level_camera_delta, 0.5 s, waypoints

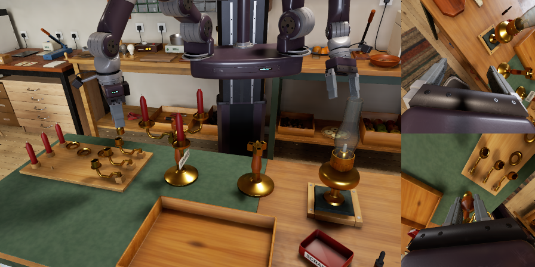R -269 390 793, -1 100 -1, -43 1 90, 29. L 459 398 920, 2 83 -55, -90 -23 -38, 94. Base. Camera 633, -3 49 87, 100 5 0

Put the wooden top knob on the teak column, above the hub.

R696442502500441499471 L501500500500500500500 B500500500
